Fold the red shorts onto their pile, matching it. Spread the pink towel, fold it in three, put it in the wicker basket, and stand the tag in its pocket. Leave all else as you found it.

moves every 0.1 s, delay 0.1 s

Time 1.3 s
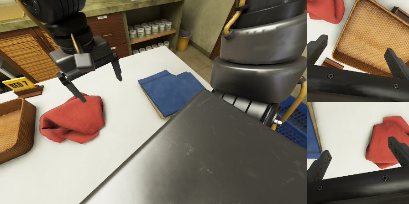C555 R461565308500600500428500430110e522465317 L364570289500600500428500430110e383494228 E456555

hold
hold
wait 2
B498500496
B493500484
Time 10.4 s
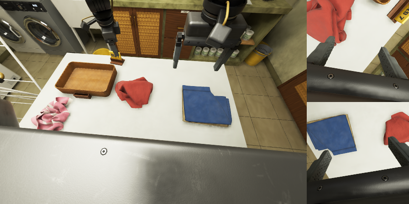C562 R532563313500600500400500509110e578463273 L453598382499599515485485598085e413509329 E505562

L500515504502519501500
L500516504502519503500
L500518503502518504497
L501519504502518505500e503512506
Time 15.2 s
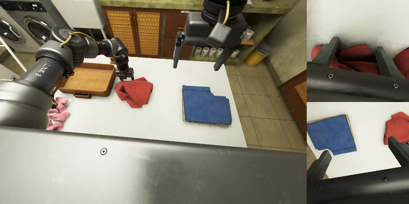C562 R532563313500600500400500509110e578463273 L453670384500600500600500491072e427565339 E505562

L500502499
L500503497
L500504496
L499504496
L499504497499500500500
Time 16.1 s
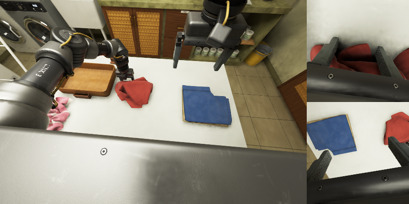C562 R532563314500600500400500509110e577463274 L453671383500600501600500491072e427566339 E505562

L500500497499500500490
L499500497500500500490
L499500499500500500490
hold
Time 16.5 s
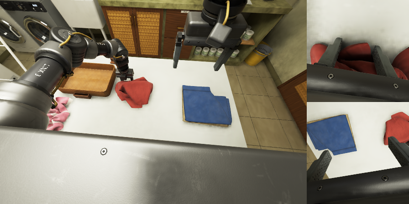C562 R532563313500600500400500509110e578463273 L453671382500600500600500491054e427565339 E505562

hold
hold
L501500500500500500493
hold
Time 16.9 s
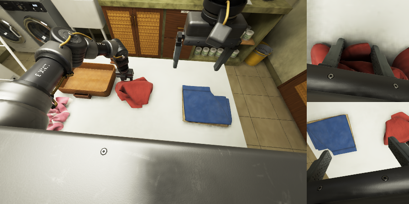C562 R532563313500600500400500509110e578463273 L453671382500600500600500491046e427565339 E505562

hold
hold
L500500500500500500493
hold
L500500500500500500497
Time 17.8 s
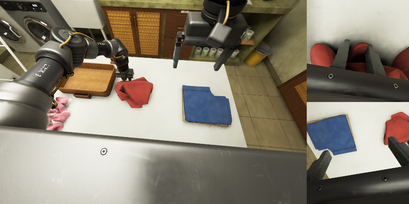C562 R532563313500600500400500509110e578463273 L453671382500600500600500491030e427565339 E505562

hold
hold
hold
L500500500500500500495
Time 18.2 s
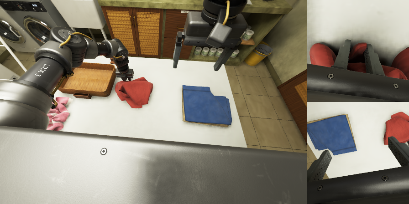C562 R532563313500600500400500509110e578463273 L453671382500600500600500491028e427565339 E505562

hold
hold
hold
L500500500500500500492
hold
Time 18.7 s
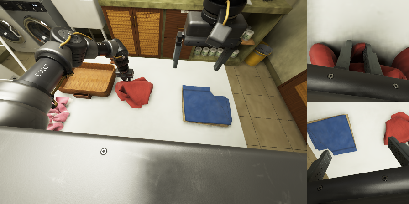C562 R532563313500600500400500509110e578463273 L453671382500600500600500491017e427565339 E505562

hold
hold
L500500500500500500494
hold
hold
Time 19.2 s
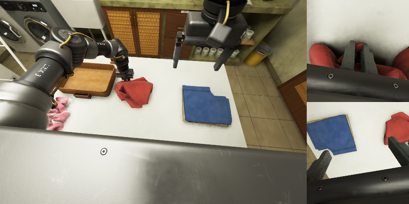C562 R532563313500600500400500509110e578463273 L453671382500600500600500491012e427565339 E505562

hold
L499500500500500500494
L499500500500500500494
L500500500500500500494
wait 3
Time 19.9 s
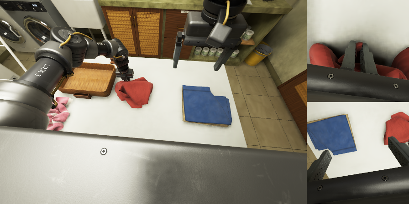C562 R532563313500600500400500509110e578463273 L453671382500600500600500491011e427565339 E505562

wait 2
R503506501498505503500e514508511 L501488499500499500500
R506511502495509506500e528517522 L503476499500497500500
R508515503493512508500e536523528 L504468499500496500500
R509515503493512508500e536525527 L505468498500497500500
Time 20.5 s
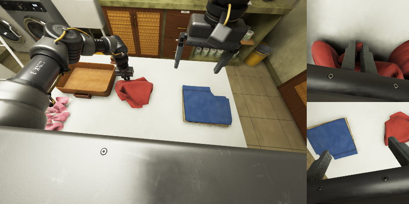C562 R533566314495600496401496517110e583466277 L454665382500600500600500494011e426562339 E505562

R508515503494512507500e537528525 L504467498500497500500
R507514502494512507500e536529522 L504467498500497500500
R506514502494512507500 L503468497499497500500
R507514503494512508500 L504468497499496500500
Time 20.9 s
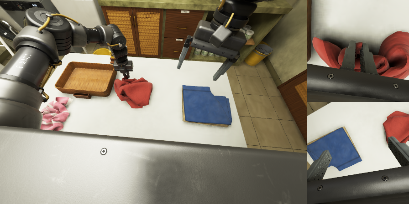C562 R536572315484598489407488534110e597477287 L455652381500600501600500498011e421553340 E505562

R507515503494512508500 L506465493499491500500
R508515503494512508500 L507462490500487500500
R507514503494512507500 L508460488500484500500e493472497
R507513503493512507500 L508459487500483500500e496473497
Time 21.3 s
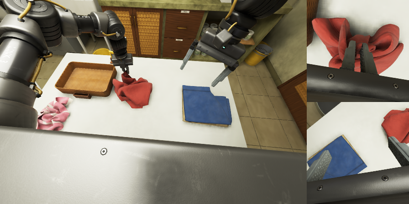C562 R539578316471594485415482550110e608485291 L458639378500600501599500511011e418545339 E505562

R507513503493512507500e528528505 L508459487499483500500
R507514504494512508500e531533505 L508459487499483500500e497474496
R507514504494512508500 L509460487499483500500e501469495
R508514504494512508500 L510459487500483500500e502464493
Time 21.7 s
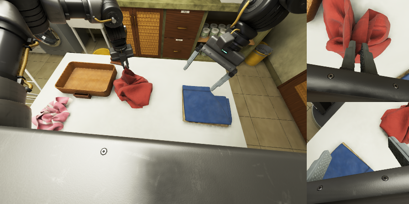C562 R542583318459589482426479564110e619496293 L461623373500600500594499534011e416534337 E505562

R508514503494512508500 L509459487500483500500e504465492
R507514503494513507500 L508459487499483500500e505465491
R507513504494513507500 L508460487499483500500e505464489
R507513505494512507500e522530495 L508460488499483500500e506465488
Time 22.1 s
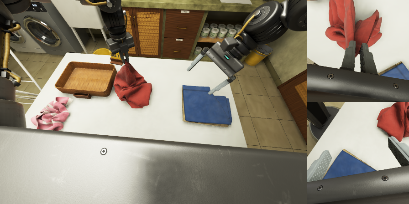C562 R544588319447583483441478578110e628507292 L464606369500600500584500555011e417520334 E505562

R507513505494512508500e524535494 L506463489500483500500e505468488
R508513505494512508500e522533492 L505465491500484500500e503473488
R508513505494512508500 L504467492500484500500e504472487
R507514505494512508500 L503467492499484500500e505474487
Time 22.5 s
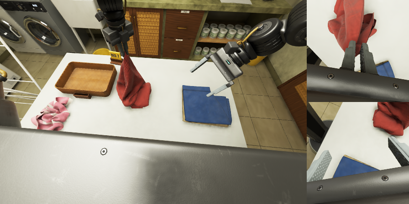C562 R547594321436576486457480588110e636519289 L467592365500600501569499572011e418507329 E505562

R507514505493512507500 L502467492499484500500e503477487
R507514505493512507500 L503467492499484500500e503477486
R508513505494512508500 L503467492500484500500e505475484
R508513505494512508500 L503466492500483500500e505477485
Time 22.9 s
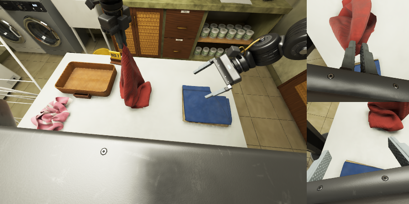C562 R550599324427567490474485595110e642528285 L468579362500600500552500586011e420498324 E505562

R508513504494512508500 L503467492500483500500e505479485
R508512505494512507500 L503466492500484500500e507477483
R508513506494513507500 L502467493500484500500e507477483
R508513506494512507500 L503467492500484500500e508477482
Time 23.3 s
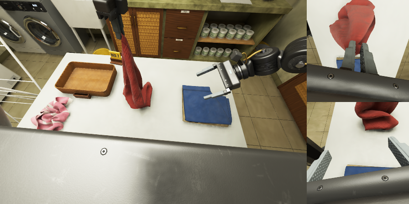C562 R553604326419559498491491599110e647536281 L469566359500600500531500595011e421489318 E505562

R508514505494512508500 L503467492499484500500e510478481
R508513505494511508500 L503469492500485500500e509481482
R506508503496508505500 L502479495500490500500
L501491497
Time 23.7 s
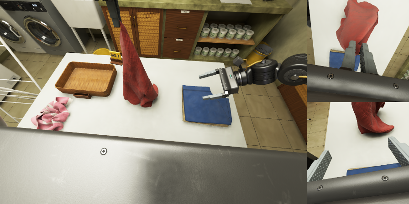C562 R557609328414551506507499600110e650544276 L470554356500600500510500599011e424480311 E505562

hold
hold
hold
L500499500
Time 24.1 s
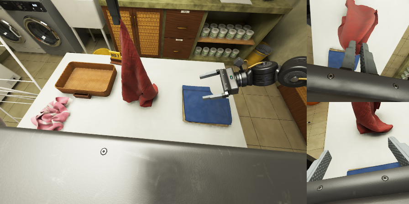C562 R557610328414550507509500600110e651545275 L470553355500600500509500600011e425479309 E505562

hold
hold
hold
hold
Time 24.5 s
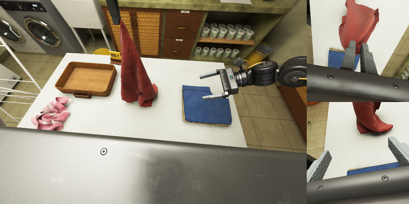C562 R557610328414550507509500600110e651545275 L470553356500600500509500600011e425479310 E505562

hold
hold
hold
hold
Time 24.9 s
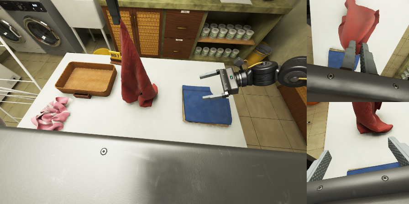C562 R557609328414550507509500600110e651545275 L470553356500600500509500600011e425479310 E505562

hold
hold
hold
hold
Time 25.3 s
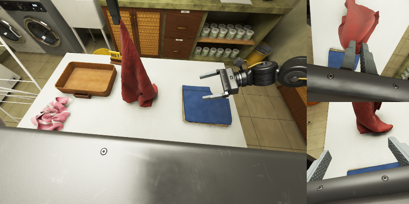C562 R557609328414550507509500600110e651545275 L470553356500600500509500600011e425479310 E505562

hold
hold
hold
hold
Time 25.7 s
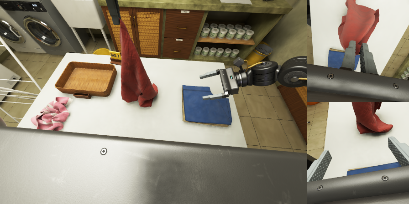C562 R557609328414550507509500600110e651545275 L470553356500600500509500600011e425479310 E505562

hold
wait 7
R500499499
R500495499e500496499 L500495499e500495500
R500488500e500489500 L500488499e500488500
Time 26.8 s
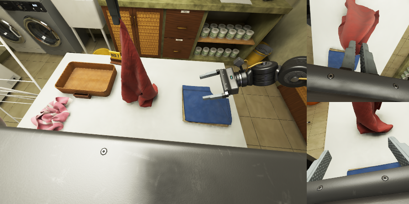C562 R557609328414550507509500600110e651545275 L470553356500600500509500600011e425479310 E505562

R500481500e500481500 L500480499e500480500
R500475499e500476500 L500474499e501476499
R500470499e501474498 L500469499e502473497
R500472500e500475499 L500471500e501475498
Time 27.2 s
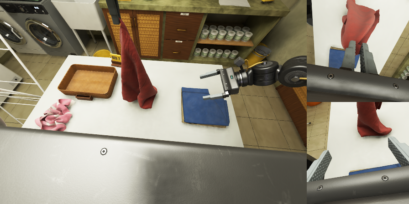C562 R557609328414550507509500600110e651546274 L470553355500600500509500600011e425480309 E505562

R500476500e500477500 L500475500e500477500
R500477500e500477500 L500477500e500477500
R500476500e500476500 L500476500e500476499
R499477500e500477500 L500477499e500477500
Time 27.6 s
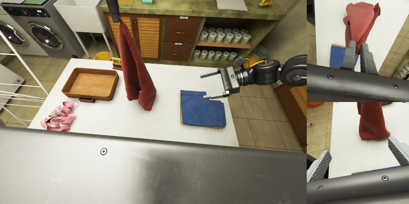C562 R557608328414550507509500600110e651545274 L470552356500600500509500600011e426480309 E505562

R499478499e500478500 L500477499e500477500
R500478499e500477500 L499477499e499477500
R500477500e500476500 L499476500e500477500
R500477500e500477500 L500477500e500478500
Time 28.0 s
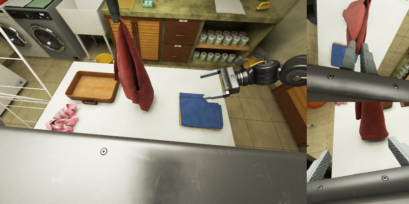C562 R557608328414550507509500600110e651545274 L470552356500600500509500600011e426480309 E505562

R500481500e500480501 L500480500e499479501
R500488499e499484502 L500487499e497484503
Le497492502
hold
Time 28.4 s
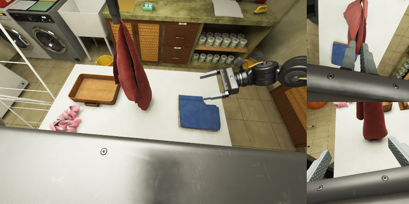C562 R557610328414550507509500600110e651545275 L470553355500600500509500600011e425480310 E505562

hold
hold
hold
hold
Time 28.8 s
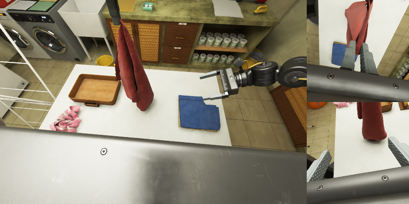C562 R557610328414550507509500600110e651545275 L470554355500600500509500600011e425479310 E505562

hold
hold
hold
L500499500
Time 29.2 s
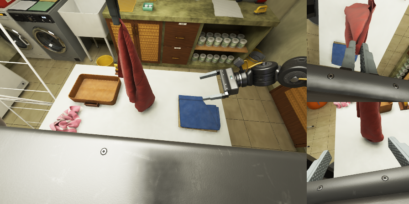C562 R557610328414550507509500600110e651545275 L470553355500600500509500600011e425479310 E505562

hold
hold
hold
hold
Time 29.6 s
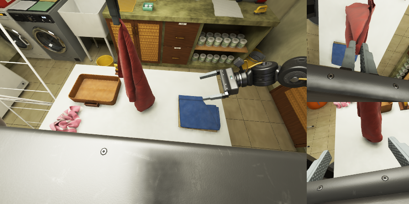C562 R557610328414550507509500600110e651545275 L470553356500600500509500600011e425479310 E505562

hold
hold
hold
hold
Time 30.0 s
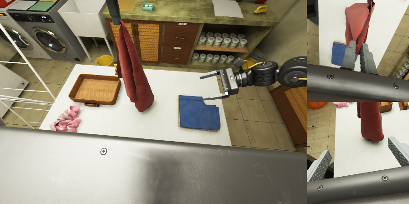C562 R557610328414550507509500600110e651545275 L470553355500600500509500600011e425479310 E505562

hold
hold
hold
hold
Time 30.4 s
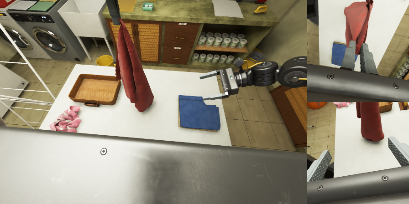C562 R557610328414550507509500600110e651545275 L470553356500600500509500600011e425479310 E505562

hold
hold
hold
hold
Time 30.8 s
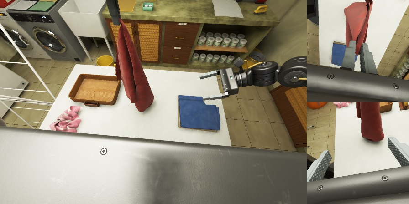C562 R557610328414550507509500600110e651545275 L470553356500600500509500600011e425479310 E505562

hold
hold
hold
hold
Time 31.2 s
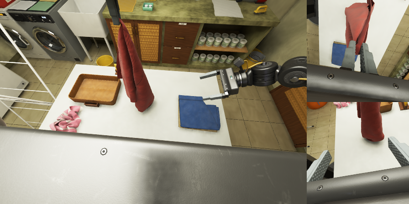C562 R557610328414550507509500600110e651545275 L470553356500600500509500600011e425479310 E505562

hold
hold
hold
hold
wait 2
